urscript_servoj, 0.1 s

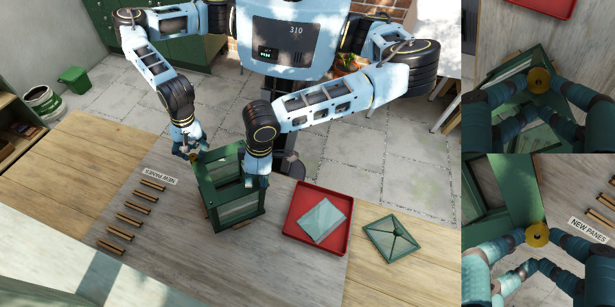R joints 103 43 -102 101 -81 85 -62, 478 -166 221, 0 0 -100, 47 -88 0, 19, tips 18 -18 130, 19 17 130, -19 6 126, -19 -6 126. L joints 109 16 -111 82 -69 78 73, 507 42 223, 0 0 -100, 97 23 0, 19, tips 18 18 130, 19 -18 131, -19 -6 127, -19 6 126. Torso joints 773. Camera 846 125 810, -54 -25 -80, -35 93 -5
servoj([1.7980, 0.7526, -1.7847, 1.7662, -1.4198, 1.4844, -1.0757]) # right
rq_move(211) # right
set_thumb([0.018, -0.018, 0.130]) # right
set_index([0.019, 0.017, 0.130]) # right
set_middle([-0.019, 0.006, 0.126]) # right
set_ring([-0.019, -0.006, 0.126]) # right
servoj([1.9024, 0.2869, -1.9450, 1.4277, -1.2107, 1.3531, 1.2772]) # left
rq_move(211) # left
set_thumb([0.018, 0.018, 0.130]) # left
set_index([0.019, -0.018, 0.131]) # left
set_middle([-0.019, -0.006, 0.127]) # left
set_ring([-0.019, 0.006, 0.126]) # left
set_torso([0.773])

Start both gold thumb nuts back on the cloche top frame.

servoj([1.8160, 0.7151, -1.8056, 1.7576, -1.4005, 1.4658, -0.3379]) # right
rq_move(244) # right
set_thumb([0.019, -0.007, 0.127]) # right
set_index([0.019, -0.001, 0.123]) # right
set_middle([-0.019, 0.001, 0.124]) # right
set_ring([-0.019, -0.001, 0.124]) # right
servoj([1.8731, 0.3274, -1.8882, 1.4938, -1.2645, 1.3834, 0.6122]) # left
rq_move(244) # left
set_thumb([0.018, 0.006, 0.126]) # left
set_index([0.019, 0.002, 0.123]) # left
set_middle([-0.019, 0.000, 0.123]) # left
set_ring([-0.019, 0.000, 0.123]) # left
